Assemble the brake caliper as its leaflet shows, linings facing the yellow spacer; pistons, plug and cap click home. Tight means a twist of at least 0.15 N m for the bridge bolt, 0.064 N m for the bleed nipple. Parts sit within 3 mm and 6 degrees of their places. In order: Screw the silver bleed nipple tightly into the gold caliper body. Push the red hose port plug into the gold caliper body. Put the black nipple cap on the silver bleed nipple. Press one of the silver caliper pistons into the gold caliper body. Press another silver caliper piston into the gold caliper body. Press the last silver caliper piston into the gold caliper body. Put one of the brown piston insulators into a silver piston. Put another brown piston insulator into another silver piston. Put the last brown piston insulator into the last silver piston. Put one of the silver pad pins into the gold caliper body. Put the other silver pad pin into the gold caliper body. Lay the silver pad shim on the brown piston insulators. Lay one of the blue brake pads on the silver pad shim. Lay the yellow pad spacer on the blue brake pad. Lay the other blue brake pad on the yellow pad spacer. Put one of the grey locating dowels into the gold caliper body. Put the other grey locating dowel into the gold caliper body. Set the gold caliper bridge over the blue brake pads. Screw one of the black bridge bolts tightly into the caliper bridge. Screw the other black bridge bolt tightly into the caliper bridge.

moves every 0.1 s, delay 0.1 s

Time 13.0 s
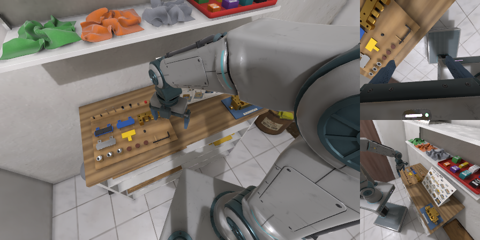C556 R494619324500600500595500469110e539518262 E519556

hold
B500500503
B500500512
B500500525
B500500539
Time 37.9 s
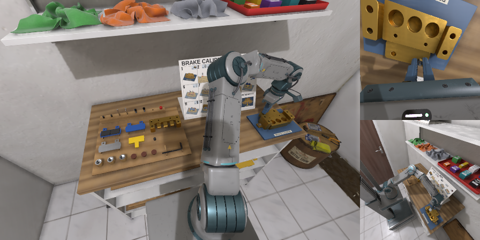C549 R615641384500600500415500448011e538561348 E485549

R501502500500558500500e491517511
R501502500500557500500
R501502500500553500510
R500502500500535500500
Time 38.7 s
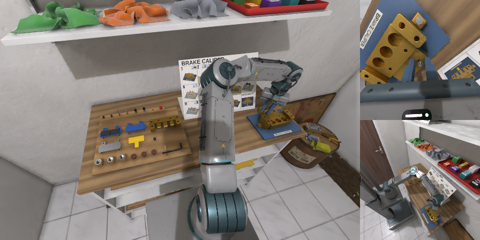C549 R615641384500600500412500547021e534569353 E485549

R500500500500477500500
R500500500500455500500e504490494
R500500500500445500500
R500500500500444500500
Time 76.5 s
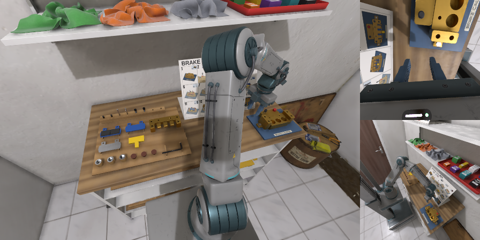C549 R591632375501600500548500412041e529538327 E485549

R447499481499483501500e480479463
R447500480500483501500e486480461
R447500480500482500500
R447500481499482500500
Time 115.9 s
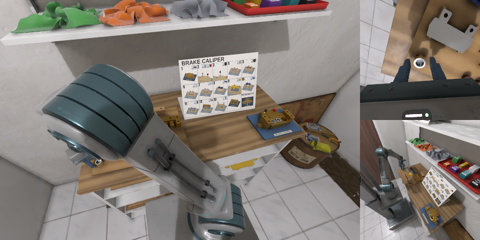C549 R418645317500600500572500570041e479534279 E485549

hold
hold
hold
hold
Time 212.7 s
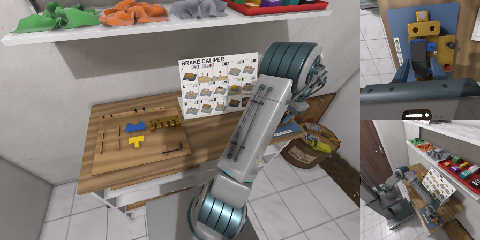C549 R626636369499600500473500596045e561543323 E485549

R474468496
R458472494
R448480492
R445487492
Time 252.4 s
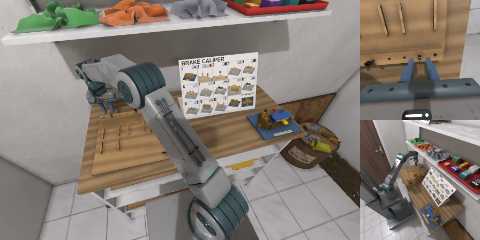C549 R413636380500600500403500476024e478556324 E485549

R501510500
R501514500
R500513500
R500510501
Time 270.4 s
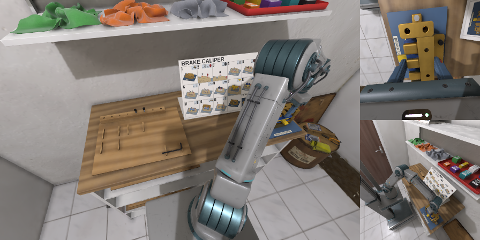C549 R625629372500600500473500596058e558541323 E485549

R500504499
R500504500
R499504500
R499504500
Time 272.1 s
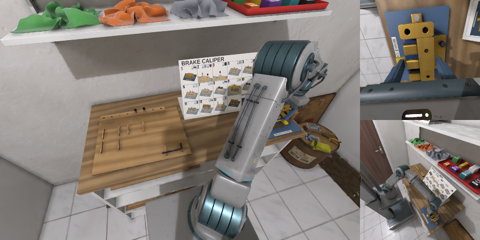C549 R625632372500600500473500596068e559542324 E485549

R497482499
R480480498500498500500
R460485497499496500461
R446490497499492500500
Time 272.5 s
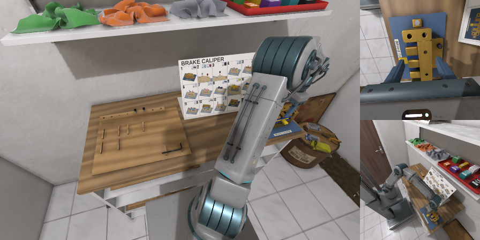C549 R620626372500600500471500596068e556539322 E485549

R442494496500489500500
R442497497500487501500
R442498498500486501500e473484478
R441500499500486500500
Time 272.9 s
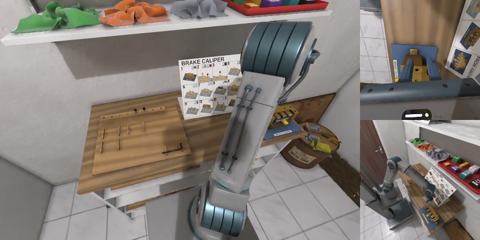C549 R597623371500600500457500590029e544530312 E485549

R441501499500487500500
R441502499500487500500
R441502500499487501500
R441503501499487500500
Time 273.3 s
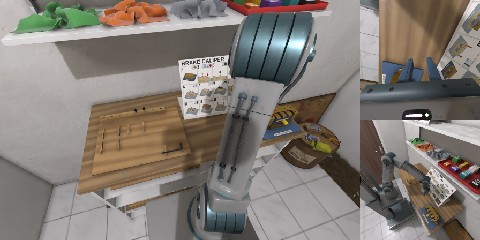C549 R572624371500600500440500580029e535525303 E485549

R442503502500488500500
R442504502500487501500
R441504503500487501500
R441505504500487500500
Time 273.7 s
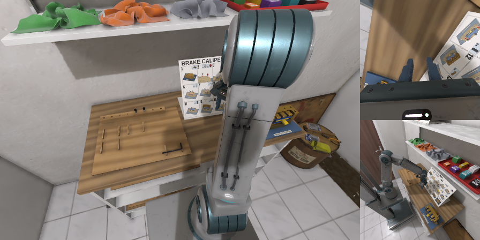C549 R548626371500600500426500568029e530523298 E485549

R441505504500487500500
R442505504500487501500
R442505505500487501500
R442505506500487500500
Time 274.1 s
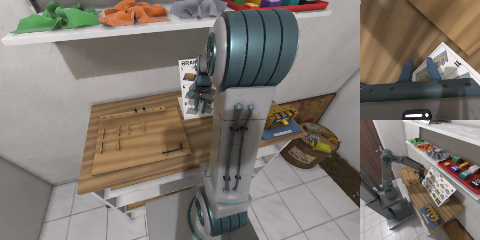C549 R524628373500600500415500553029e525524298 E485549

R442504507500487500500
R442504508500487501500
R442504508500487501500e479508513
R442505508500487500500
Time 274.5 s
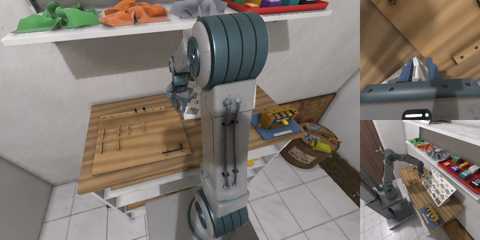C549 R500630376500600500407500536029e519526302 E485549

R442505508500487500500
R442504509500487501500
R442503510501487501500
R442503510501487501500
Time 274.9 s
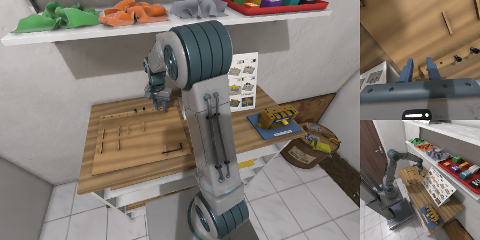C549 R476631380500600500402500518029e509530309 E485549

R443504510500488500500
R447504511500492500500
R452503510500496501500
R463502508500498501500
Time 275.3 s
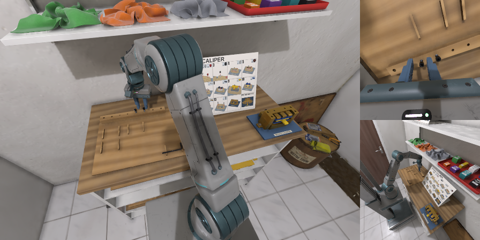C549 R453633385500600500400500504029e499538317 E485549

R474502505e483512506
R487501503
R495500501
hold
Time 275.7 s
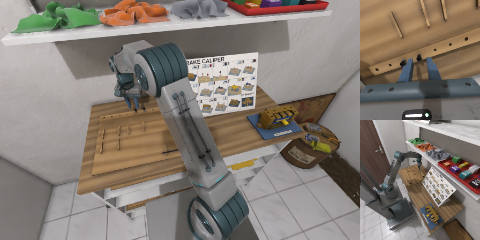C549 R444633387500600500400500502029e492543320 E485549

hold
R501505500
R503510500501500500500
R503513501
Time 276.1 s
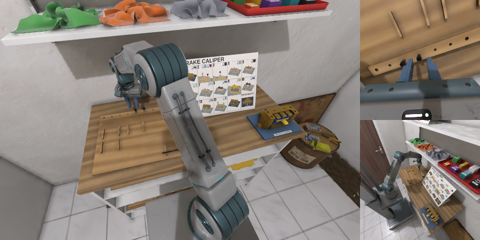C549 R444635387500600500400500502029e492543321 E485549

R501511501
R501509500
R501506500
R500503500
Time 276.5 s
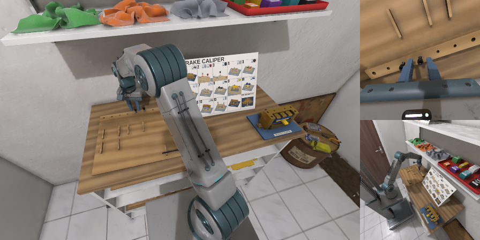C549 R444639387500600501400500502029e492544322 E485549

hold
hold
R500500500500499500471
hold
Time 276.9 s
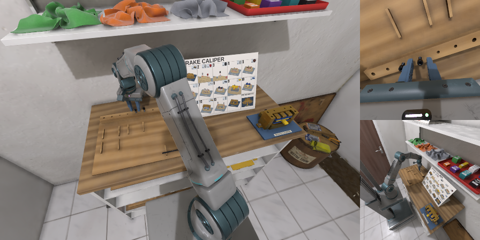C549 R444639387500600501400500502029e491545322 E485549

hold
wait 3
R501495500
R501490500
R500484500
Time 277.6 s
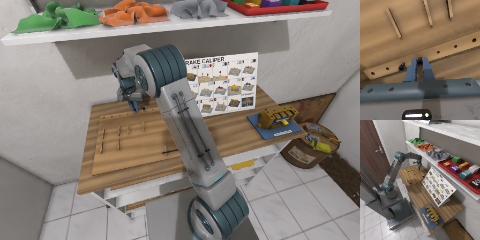C549 R444638387500600501400500501012e492544321 E485549

R502482498500501500500
R516484492500502500500
R532488486500503500500
R546490486500506500500
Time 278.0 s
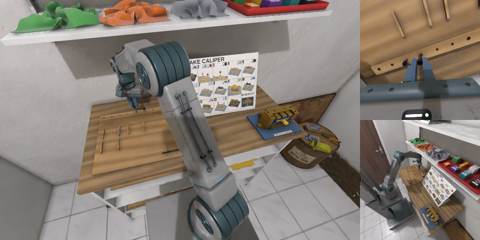C549 R447633386500600501400500503012e495541319 E485549

R553491488499509499500
R556491491499511499500
R557491492500511500500
R557491493500511500500
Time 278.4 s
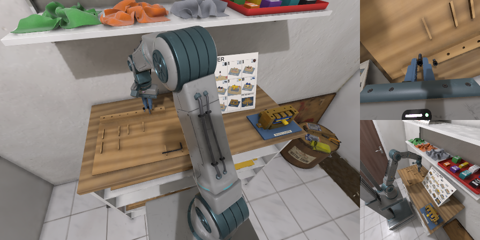C549 R467629380500600500401500514012e505532311 E485549

R558491494499511500500
R558491496499511499500
R557491496500511499500
R557490495500511500500
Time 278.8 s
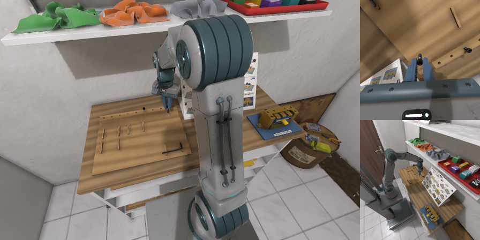C549 R491625378500600500405500530012e516527304 E485549

R557490496500511500500
R558491496500511500500
R557492497500510499500
R557491496500510499500
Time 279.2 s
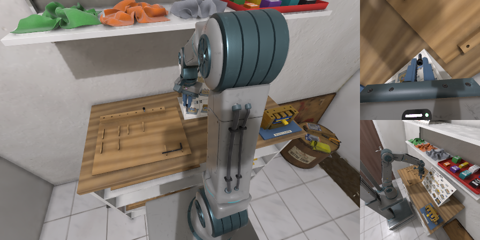C549 R514621376500600500410499544012e523524297 E485549

R557491497499511499500
R558491497500511500500e508499498
R558492498500511500500
R557492497500511500500
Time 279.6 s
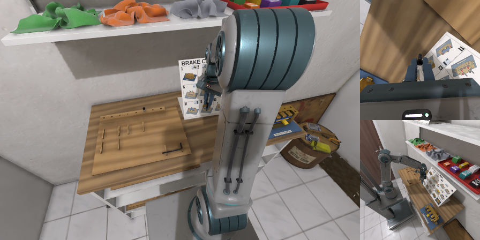C549 R538618374500600500418500558012e528523295 E485549

R558493497500511499500
R558494498500511499500
R558495498500511500500
R558496498500511500500
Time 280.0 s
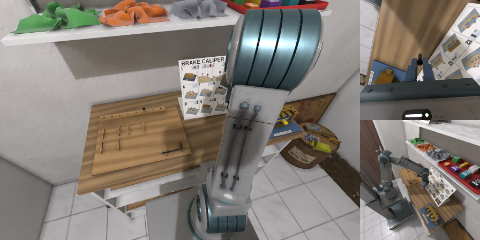C549 R562615373500600500428500570012e532523297 E485549

R558496498500511500500
R558498498500511499500
R557500498500510499500
R554502498500507499500
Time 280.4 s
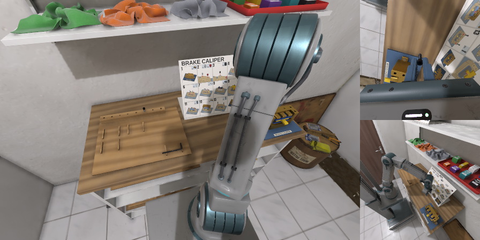C549 R586613372500600500440500580012e538526304 E485549

R548504498500504500500
R536506499
R525507499e510509512
R512505500
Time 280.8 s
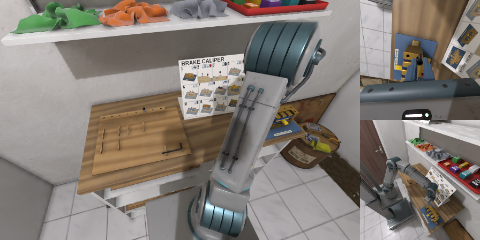C549 R606615371500600500446500584012e546531312 E485549

hold
R500500500
hold
hold
R499502501
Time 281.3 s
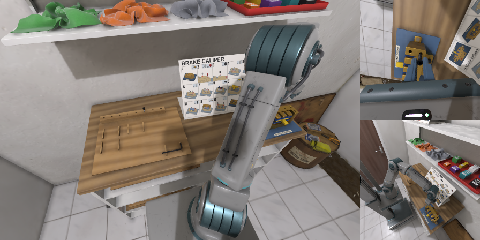C549 R609616371500600500446500584012e547532314 E485549

R499504502
R499505502
R500505501
R500506499
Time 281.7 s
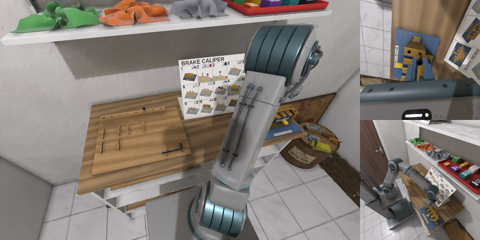C549 R609617372500600500446500584012e548532314 E485549

R500506499
R500506500
R500506500
R500506500
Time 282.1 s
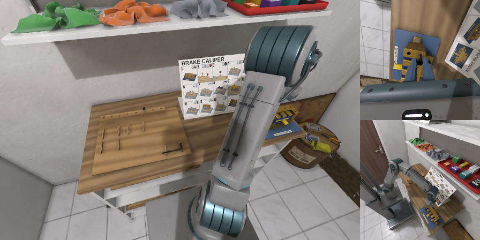C549 R609620372500600500446500584012e548533315 E485549

R500506500
R500506500
R500506500e504500499
R500505500e505500498
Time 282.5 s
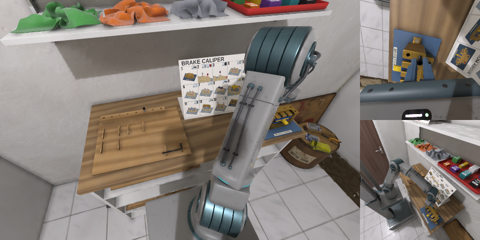C549 R609623372500600500446500584012e549533315 E485549

R500505500e504500499
R500506500
R500506500
R500506500
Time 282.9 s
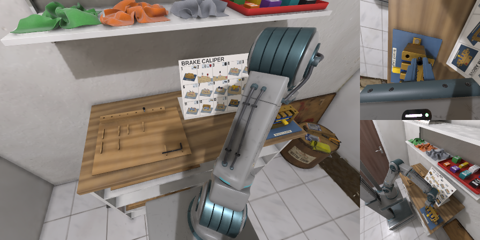C549 R609625372500600500446500584012e550533315 E485549

R500506500
R500505500
hold
hold
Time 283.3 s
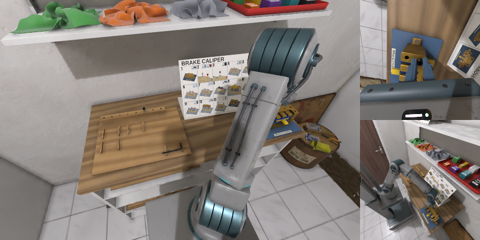C549 R609627372500600500446500584012e550534316 E485549

R499503499500523500500
R499503499500547500500
R499503499500558500500
R500502499499558500500
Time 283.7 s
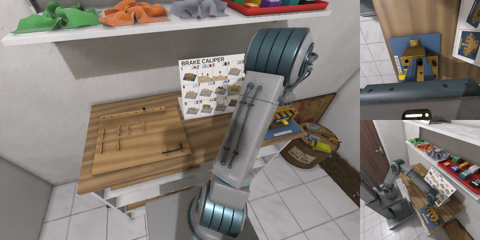C549 R609627372501600500485500599012e549534317 E485549

R500502499499558500500e488506513
R500502499500559500500
R500502499500559500500
R499502499500559500500
